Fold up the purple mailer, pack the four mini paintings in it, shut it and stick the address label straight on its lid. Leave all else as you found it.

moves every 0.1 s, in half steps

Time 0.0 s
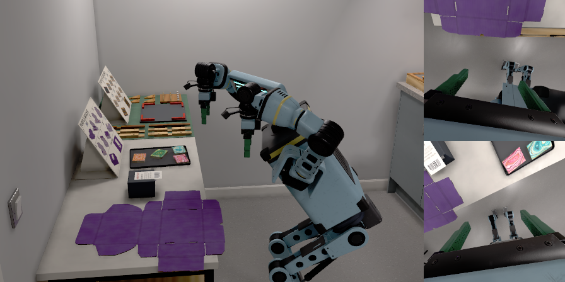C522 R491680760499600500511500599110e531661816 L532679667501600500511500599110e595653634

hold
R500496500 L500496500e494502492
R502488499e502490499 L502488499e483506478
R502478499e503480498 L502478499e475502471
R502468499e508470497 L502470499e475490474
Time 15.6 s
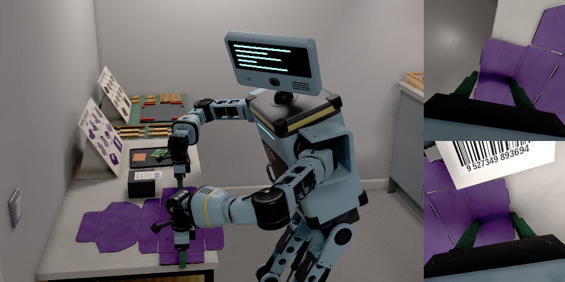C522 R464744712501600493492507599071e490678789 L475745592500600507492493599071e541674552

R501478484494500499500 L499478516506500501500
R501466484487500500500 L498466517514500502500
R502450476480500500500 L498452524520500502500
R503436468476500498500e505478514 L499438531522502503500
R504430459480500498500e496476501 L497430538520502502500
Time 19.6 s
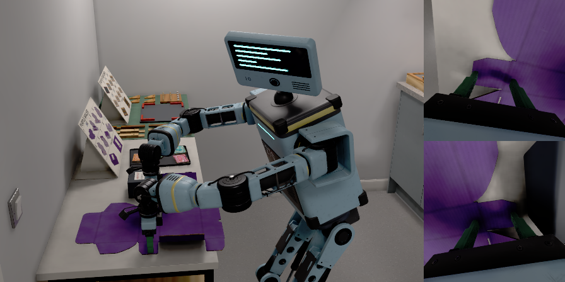C522 R438743684501600493491507599070e476679755 L446745612499600507491493599070e516676580

R505508491500502500500 L500510490500502500500e502498499
R509508483500504500500 L498510481500504500500
R513508475499506498500 L498510474502504499500
R513506475499506498500 L498508471502504499500
R509498483 L500500480
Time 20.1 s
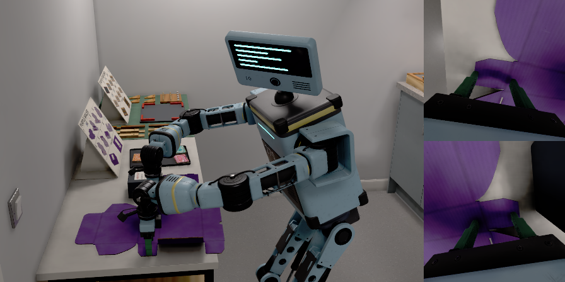C522 R440743681500600494494506600070e476679752 L445744608500600506494494600070e517675579

R504490495 L500492487
R501486517 L500486477
R499486534 L501486469
R500492526 L503492478
R499498508
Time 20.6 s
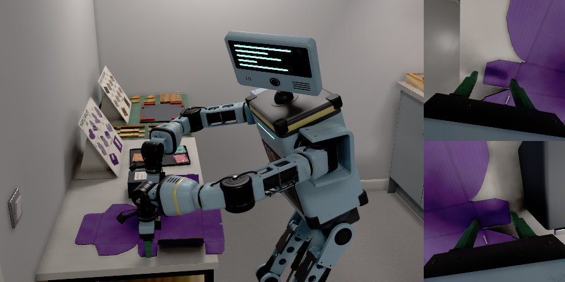C522 R441741685500600493495507600070e476678757 L446742602500600507494493600070e518674576

L499500498
hold
hold
R498504507500498500500 L499504506
R494510512 L500510510
R496516508 L500516510500498500500
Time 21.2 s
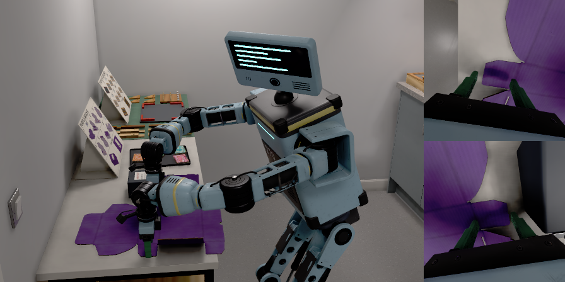C522 R440742686500600493494507600070e476679757 L446743603500600507494493600070e518675576

R500518497 L500518510
R502512486 L500514513
R499504483 L499506516
R500504487 L499506516
hold
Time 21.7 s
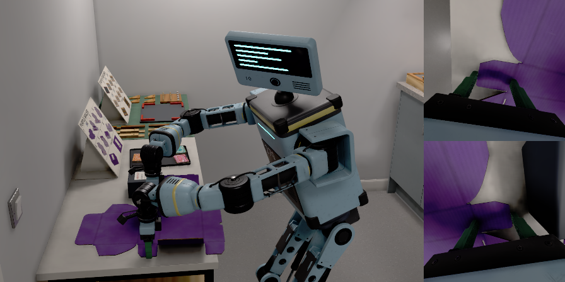C522 R440744684500600494494506600071e476680755 L445745605500600505493494600071e517676578

hold
R501498492 L499498508
R501492492 L501492507
R500482490 L501484507
R500474490e497482500 L500476510
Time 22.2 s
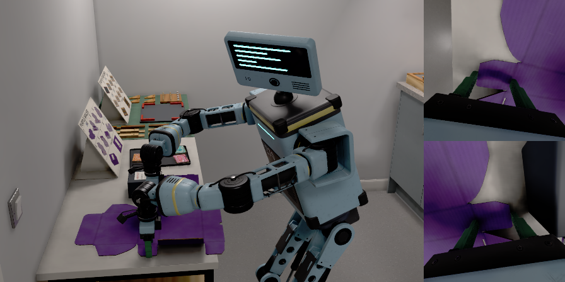C522 R440743684500600495494505600071e476679755 L445744605500600506493494600071e518675577

R503470488 L499470516
R502466483 L499466518e497478500
R502462476 L498462527e496476501
R503460468 L497460532e494480505
R504464459 L498466540e491484512
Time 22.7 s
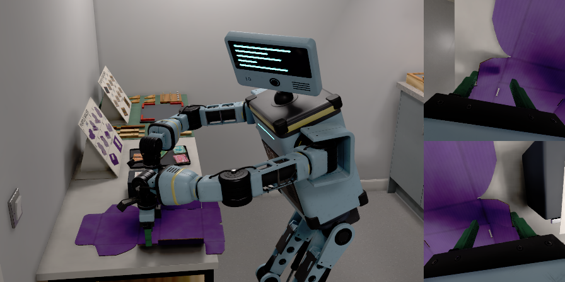C522 R440734681500600495494505600071e475674753 L445735608500600505493495600071e517670578

R503468452 L497470548
R504476446 L497478555
R504486449 L496486554
R503496465 L498496537
R501504484
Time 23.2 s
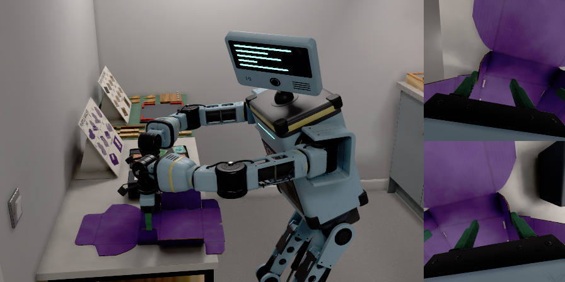C522 R441726669500600495494505600070e473671743 L445727620499600505493495600071e514666583

L501508504
hold
hold
R499506493487498500464 L501508507513500500464
R499508486476498498500 L498508514523500500500
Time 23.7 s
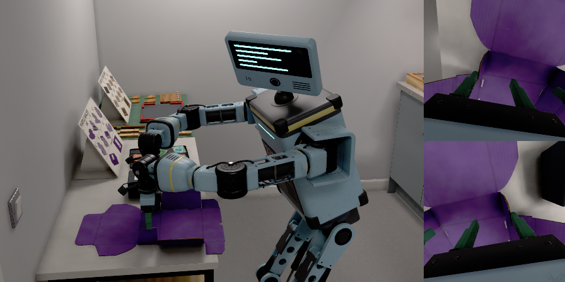C522 R441725668500600491493509599065e473672744 L444726621499600509494491599069e514667582

R501518472470500498500 L498518530531500501500
R501530456466500496500 L496530544534500501500
R501546459472500496500 L497546538528500501500
R499552470482500499500e507534502 L498550530521500501500
R501546482488500501500e506522498 L500546520
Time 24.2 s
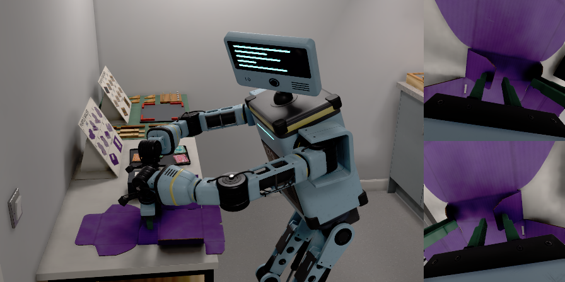C522 R441733659503595468494532594034e475680746 L444734630498594533494467594034e516676581

R503548490 L500546510
R502540496 L498540504
R500528497 L500530503
R499514498 L500514500
L500512500
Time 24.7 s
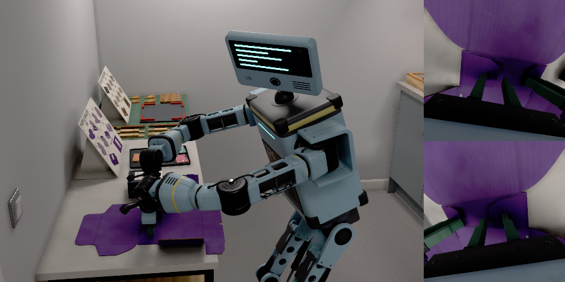C522 R442741658502594465494535594034e476684745 L444742631497594534494466594034e516680583

hold
hold
hold
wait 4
R505464509510500500536 L508464491492500499536e501468484
R516420521518500501500 L520420480483500498500e502438470
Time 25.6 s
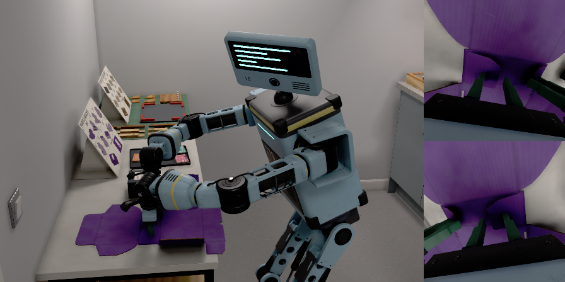C522 R442735659502596471494529595046e475682745 L445737630498596529494471595047e516678582

R542406528520500502500 L547404476482500499500
R577430534520500500500 L581430477480500498500
R595454538517500499500 L598456472480500498500
R602472543514500499500e502476539 L603474470486500498500
R604486549512500499500e505482542 L607486465490500497500
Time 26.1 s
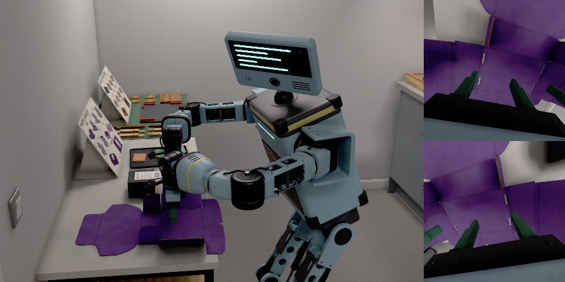C522 R465721670500599486494514599070e474671753 L468722622498599514493486599070e525666565

R603490551510500500500e506490544 L608490459490500497500
R603494557507500499500e508494542 L610494455492500499500e569484436
R599498559507500499500 L607498455493500498500e575488439
R586514565506500498500 L591514447e577500445
R566530565505500496500 L571532442496502498500
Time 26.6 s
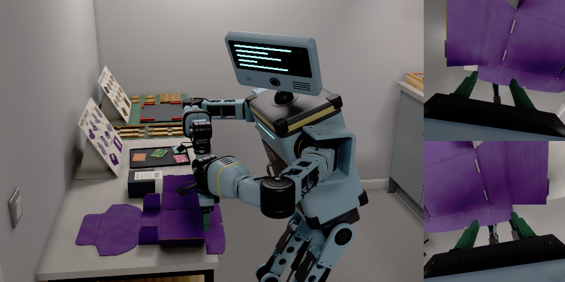C522 R490722686500600492494508599070e477670766 L496723609499600508493492599070e545663548

R536526543503500498500 L542526462
R511508514 L513508487499500498500
hold
hold
R500528503 L502528503
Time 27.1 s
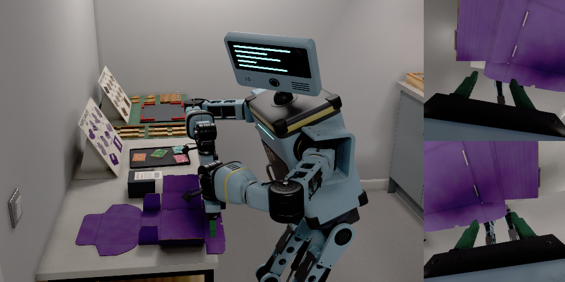C522 R493724690500600493494507600070e479672770 L499725606499600507494493600070e550664545

R501558504500498500500 L505558506500498500500
R501582504 L504580505
R500586500 L500586503
R500566497 L500566503
R501534494 L499534506e494508505
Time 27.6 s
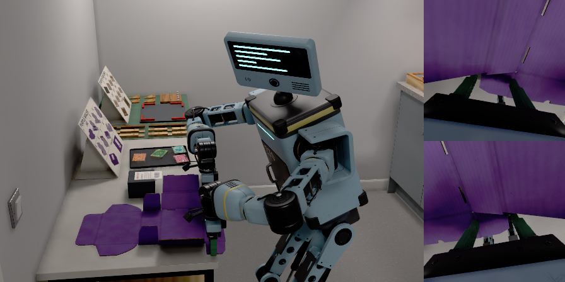C522 R493744690501600493493507599070e481683770 L500745607500600507493493600070e549673546

R501512489 L500512513
R502502483 L499502518
R502502486
L499502506
hold
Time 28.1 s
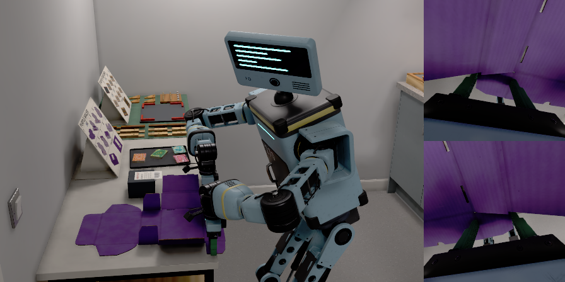C522 R493744689500600495493505600071e480684768 L500745609500600506493494600071e547673547

hold
R499496493 L499498506
R498490491 L501492507
R498482491e497486500 L499482508
R501476492 L500476510
R501470489 L501470514
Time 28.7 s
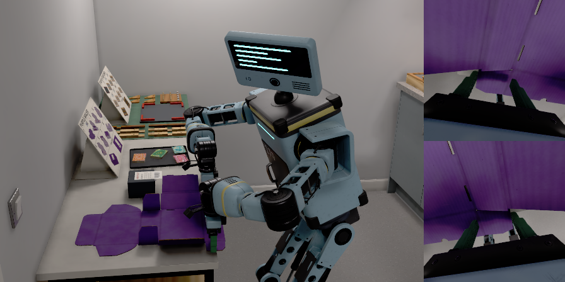C522 R493741688500600494493506600071e480681768 L500742610499600505493495600071e547672547

R502466483 L501466517
R502462476 L498462524
R503460468 L497462532
R502462460 L496464541
R502468453 L497468548
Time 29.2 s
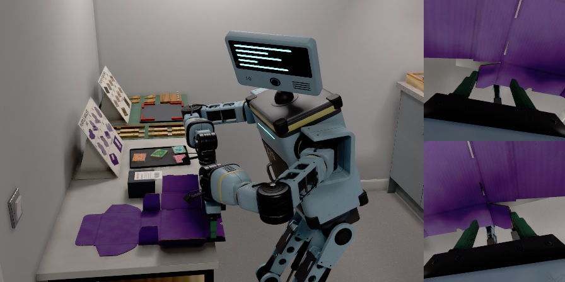C522 R494731683500600495493505600071e477677762 L499732615499600505492495600071e543668549

R504476446 L496476554
R502484448 L498486552
R500496464 L499496534
L500504513
R499506496
